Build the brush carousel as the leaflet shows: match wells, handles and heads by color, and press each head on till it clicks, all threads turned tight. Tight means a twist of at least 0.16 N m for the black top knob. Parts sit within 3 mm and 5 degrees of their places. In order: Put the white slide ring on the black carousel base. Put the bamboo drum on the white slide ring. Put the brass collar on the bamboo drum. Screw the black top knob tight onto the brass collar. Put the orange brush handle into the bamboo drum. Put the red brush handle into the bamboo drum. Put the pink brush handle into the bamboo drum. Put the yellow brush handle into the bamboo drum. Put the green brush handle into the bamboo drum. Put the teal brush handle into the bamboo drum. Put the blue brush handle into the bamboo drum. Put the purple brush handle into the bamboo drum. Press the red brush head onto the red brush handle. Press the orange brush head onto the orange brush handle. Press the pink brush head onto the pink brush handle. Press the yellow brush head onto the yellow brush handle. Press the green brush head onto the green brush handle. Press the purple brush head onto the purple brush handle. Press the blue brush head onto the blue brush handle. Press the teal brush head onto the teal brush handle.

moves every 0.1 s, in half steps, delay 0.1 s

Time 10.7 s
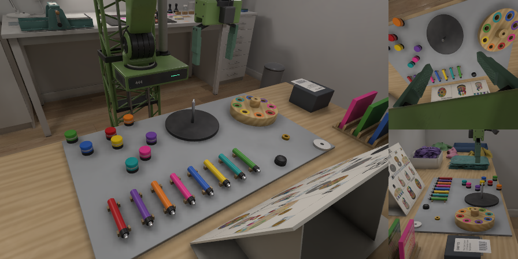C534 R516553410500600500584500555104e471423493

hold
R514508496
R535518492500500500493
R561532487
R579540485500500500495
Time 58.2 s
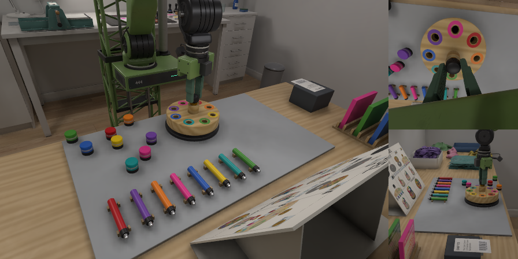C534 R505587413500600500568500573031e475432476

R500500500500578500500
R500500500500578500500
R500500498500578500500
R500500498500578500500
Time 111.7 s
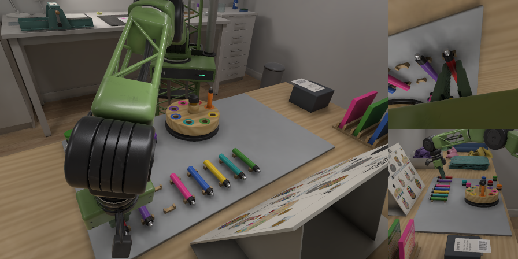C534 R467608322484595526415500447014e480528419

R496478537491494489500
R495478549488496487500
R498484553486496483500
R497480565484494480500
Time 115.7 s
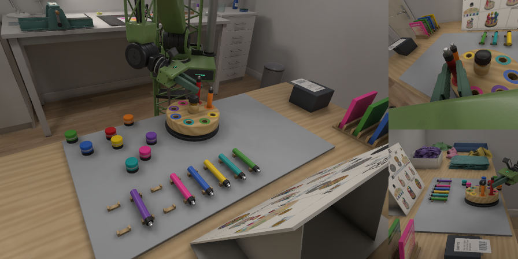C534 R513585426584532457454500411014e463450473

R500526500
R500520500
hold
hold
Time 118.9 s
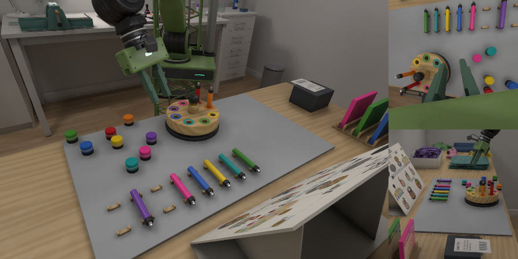C534 R485573381538590479432512428029e471442483

R514506432523510528500
R519508433523510526500
R525512433523510526500
R527518433525508527500
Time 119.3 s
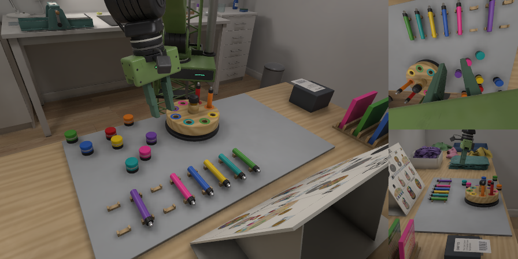C534 R487574367520598492425510434031e479453469

R529538436523508526500
R531560440521508524503
R532572444521508522500
R534576448518508520500
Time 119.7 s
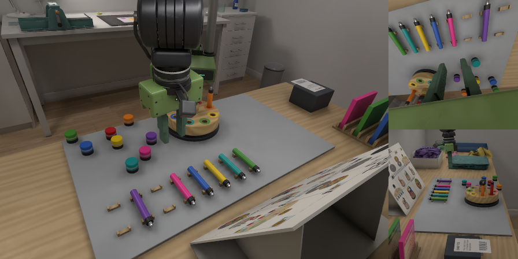C534 R493580353501600509419506441031e489472450

R529572454516506518500
R526566461514504517500
R515554476509504511500
R505538493
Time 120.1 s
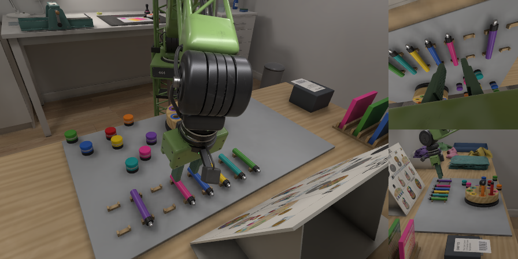C534 R499595341487596523416501446034e498497434

R500518502502500502500
R500510502
hold
hold
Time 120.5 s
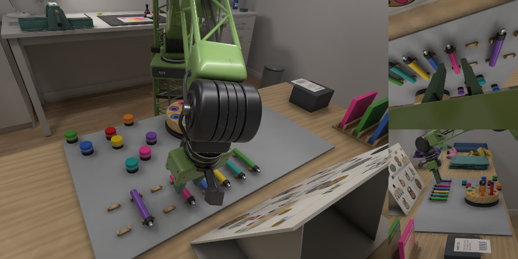C534 R501602340483595527415500447034e499503431

hold
hold
hold
R496518504500500500497
R493534509500500500494
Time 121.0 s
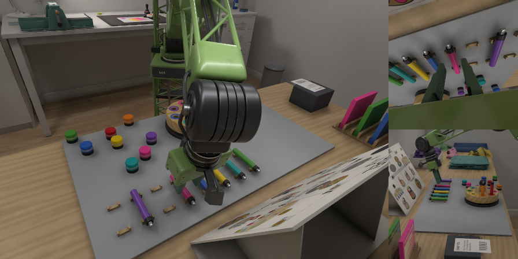C534 R501602340483595527415500447034e499503431

R493538511
R495532509
R496520504
hold
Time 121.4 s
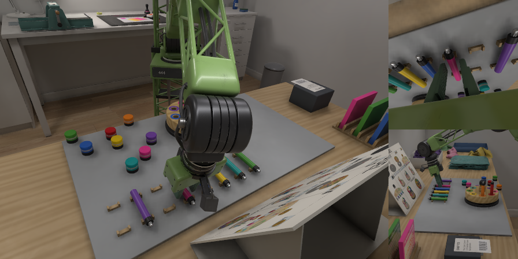C534 R499610342483595527415500447028e499504430

hold
R500498500500498500472
hold
hold
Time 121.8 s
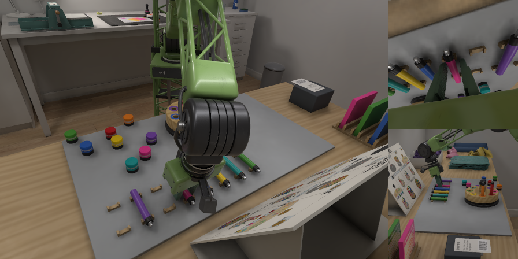C534 R499611342483595527415500447028e499504430

hold
hold
hold
hold
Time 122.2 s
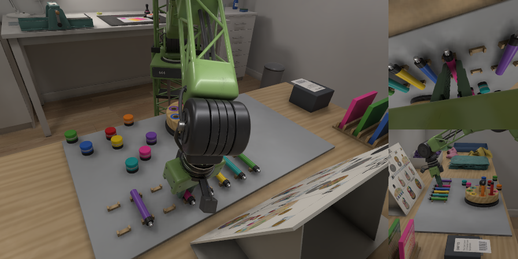C534 R499611342483595526416500446014e499504430

hold
R500478502500500498500
R499456506498500496500
R493450525489498489500
R487460544482494482500
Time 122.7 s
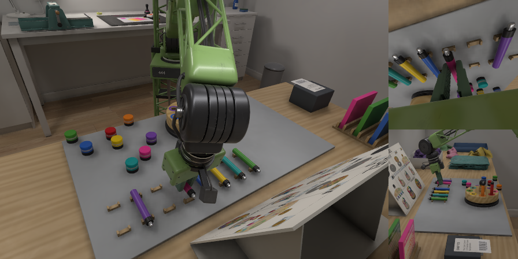C534 R499605343485596524416501446014e498500432

R482462554477492478500
R482468556475494475500
R484468558475494475500
R485464560475492475500
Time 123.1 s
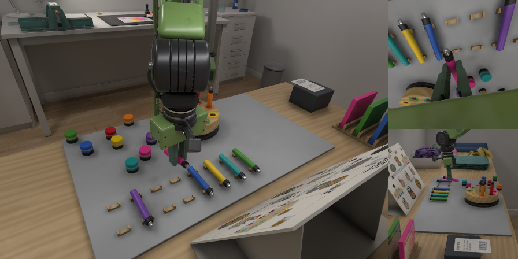C534 R495597355501600506419505441014e490476447

R489466560475492475500
R489464560477492474500
R493464561477492474500
R495466561477492472500
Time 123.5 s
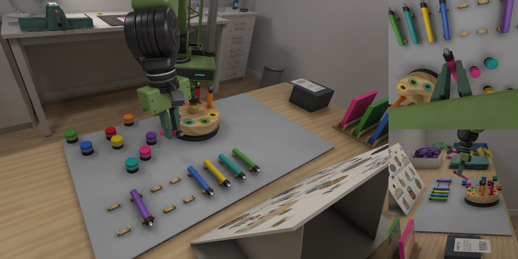C534 R493590367518598490424507436014e482457464

R496468557477492474500
R498474553477492478500
R502480552480492480500
R504486552481492478500
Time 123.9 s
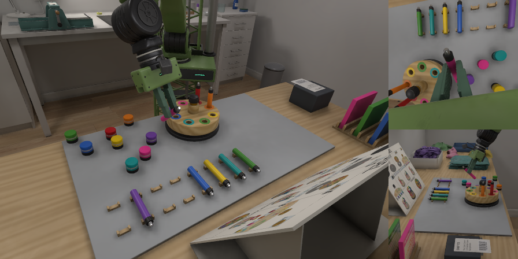C534 R492583381538588473430508429014e475446478

R506492552481492478500
R508494553479492478500
R511492559477492476500
R513494561477492474500
